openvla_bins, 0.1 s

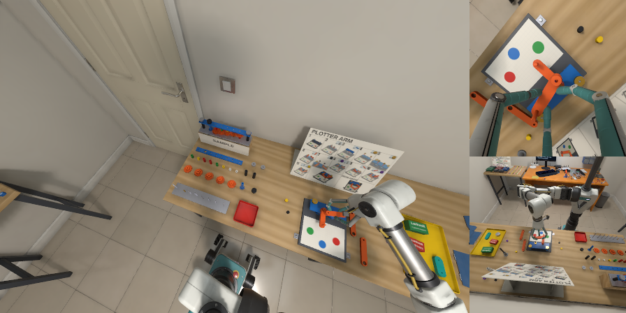R 464 259 719, -1 49 87, 11 -86 49, 32, tips 0 -18 201, 21 11 199, -22 11 199. Base. Camera 1681, -1 -50 -87

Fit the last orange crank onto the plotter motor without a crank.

141 130 129 128 140 147 24 128 128 128 128 128 128 128 128 128 128 128 128
